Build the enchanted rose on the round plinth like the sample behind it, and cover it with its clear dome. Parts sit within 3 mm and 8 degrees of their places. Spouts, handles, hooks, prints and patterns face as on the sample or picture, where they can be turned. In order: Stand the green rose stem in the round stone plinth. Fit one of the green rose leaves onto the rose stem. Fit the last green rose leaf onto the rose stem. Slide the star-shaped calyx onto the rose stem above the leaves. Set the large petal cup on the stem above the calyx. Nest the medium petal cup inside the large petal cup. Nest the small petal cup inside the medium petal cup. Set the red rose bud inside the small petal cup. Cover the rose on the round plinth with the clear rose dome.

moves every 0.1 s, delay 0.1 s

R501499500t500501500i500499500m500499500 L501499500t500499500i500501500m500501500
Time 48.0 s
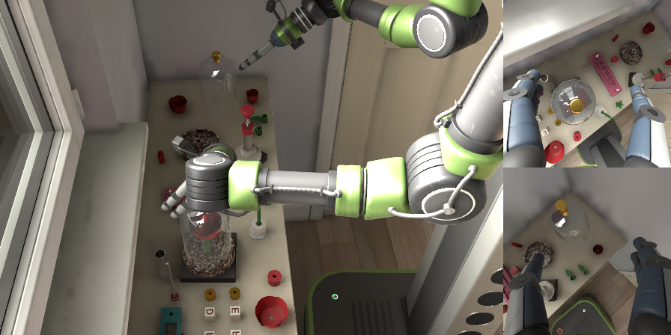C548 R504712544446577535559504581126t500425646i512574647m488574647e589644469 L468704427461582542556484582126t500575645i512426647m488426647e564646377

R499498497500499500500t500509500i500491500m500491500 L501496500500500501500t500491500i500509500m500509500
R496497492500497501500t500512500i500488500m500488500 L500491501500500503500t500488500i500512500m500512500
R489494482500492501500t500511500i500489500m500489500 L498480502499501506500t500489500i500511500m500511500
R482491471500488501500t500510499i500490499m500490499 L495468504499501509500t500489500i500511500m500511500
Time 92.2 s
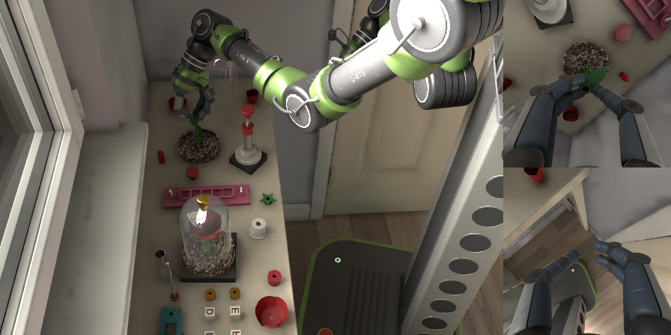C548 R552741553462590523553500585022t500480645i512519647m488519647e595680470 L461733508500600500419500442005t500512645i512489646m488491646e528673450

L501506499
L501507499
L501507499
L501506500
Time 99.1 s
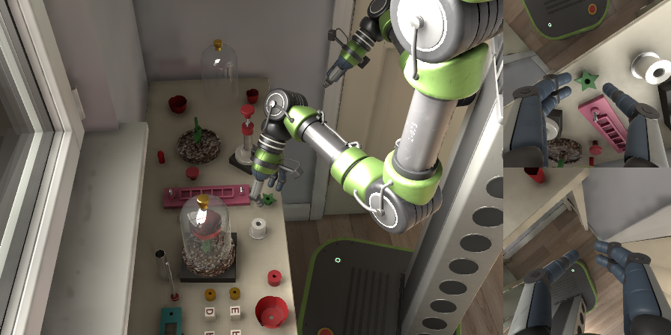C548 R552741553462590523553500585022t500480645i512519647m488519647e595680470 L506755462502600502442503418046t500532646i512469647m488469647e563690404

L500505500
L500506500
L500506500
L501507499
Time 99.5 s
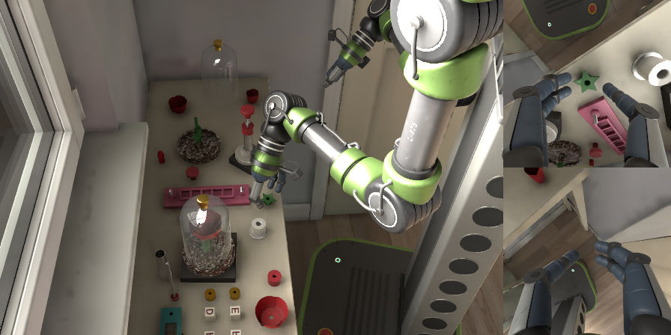C548 R552741553462590523553500585022t500480645i512519647m488519647e595680470 L506757462502600502443503418046t500532646i512469647m488469647e563690405

L501507499
L501506499
L501506500
L500506500
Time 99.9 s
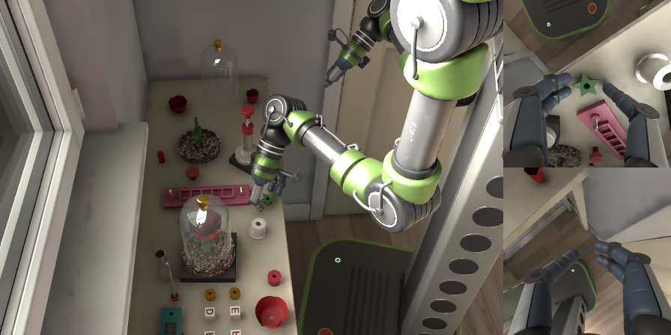C548 R552741553462590523553500585022t500480645i512519647m488519647e595680470 L506759462502600502442503418046t500532646i512469647m488469647e563690405

L500506500
L501499500
L501499500
hold
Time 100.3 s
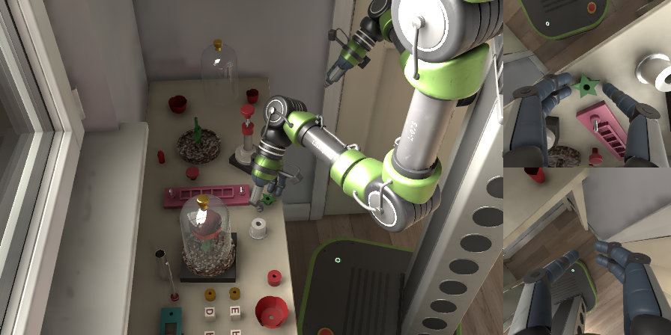C548 R552741553462590523553500585022t500480645i512519647m488519647e595680470 L506760462501600502443502418046t500532645i512469647m488469647e563690405

hold
hold
hold
L501499500
L501498500t500496500i500504500m500505500
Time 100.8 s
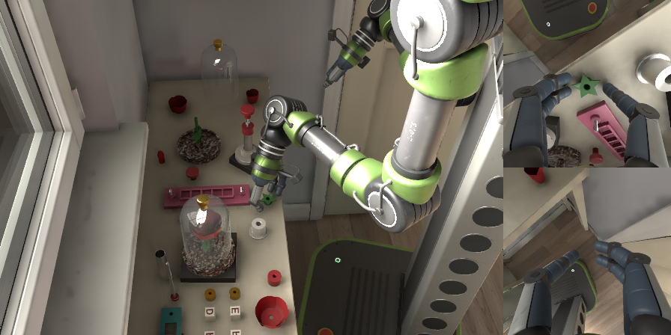C548 R552741553462590523553500585022t500480645i512519647m488519647e595680470 L506760462502600502442503418046t500532645i512469647m488469647e563690405

Lt500495500i500505500m500506500
L500498500t500495500i500505500m500506500
Lt500495500i500505500m500506500
Lt500495500i500505500m500506500
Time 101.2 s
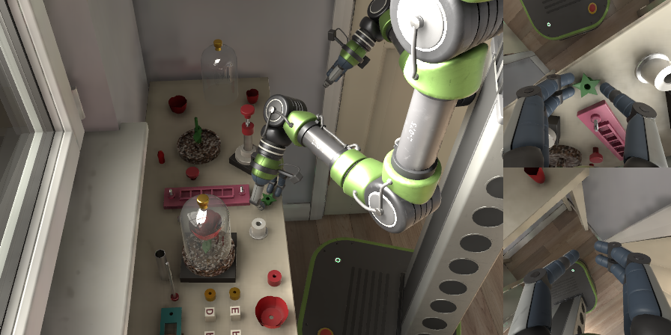C548 R552741553462590523553500585022t500480645i512519647m488519647e595680470 L506759462502600502442503418036t500527645i512474647m488475647e563690405

Lt500495500i500505500m500506500
Lt500498500i500505500m500506500
Lt500498499i500502499m500503499
Lt500494498i500504499m500504498
